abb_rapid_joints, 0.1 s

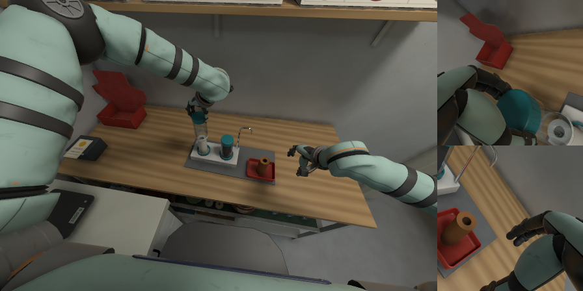R joints 30 71 -39 137 66 -89 87, 385 -234 213, 0 0 -100, 99 14 0, 67, tips 12 -1 104, 18 78 106, 4 79 105. L joints 116 32 -120 89 119 -91 161, 525 132 276, 0 0 -100, -49 -87 0, 49, tips 13 -8 104, 19 -69 105, 3 -70 105. Torso joints 344. Base. Head 6 50. Camera 89 7 667, 61 7 -79, 10 -99 -1
T_ROB_R: MoveAbsJ [30.1,70.8,-38.7,137.4,65.8,-89.1,87.1], vmax, fine, tool0;
T_ROB_R: g_MoveTo 66.6;
T_ROB_R: Set_thumb [12.5,-0.6,104.5];
T_ROB_R: Set_index [18.2,78.4,105.9];
T_ROB_R: Set_middle [3.6,78.8,105.5];
T_ROB_L: MoveAbsJ [116.1,32.4,-120.1,89.1,119.0,-91.2,161.1], vmax, fine, tool0;
T_ROB_L: g_MoveTo 49.5;
T_ROB_L: Set_thumb [12.7,-7.5,104.5];
T_ROB_L: Set_index [18.6,-69.3,105.3];
T_ROB_L: Set_middle [3.5,-69.9,105.5];
Set_torso [343.9];
Set_base [0.0,0.0,0.0];
Set_head [5.9,50.0];

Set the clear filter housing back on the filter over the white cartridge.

T_ROB_R: MoveAbsJ [30.2,70.7,-38.7,137.3,65.9,-89.2,87.2], vmax, fine, tool0;
T_ROB_R: g_MoveTo 66.3;
T_ROB_R: Set_index [18.2,78.5,105.9];
T_ROB_R: Set_middle [3.6,78.1,105.4];
T_ROB_L: MoveAbsJ [114.8,31.7,-120.5,88.6,117.9,-90.4,161.7], vmax, fine, tool0;
T_ROB_L: g_MoveTo 34.7;
T_ROB_L: Set_thumb [15.9,-44.5,94.9];
T_ROB_L: Set_index [16.9,-45.7,100.4];
T_ROB_L: Set_middle [4.2,-57.1,102.6];
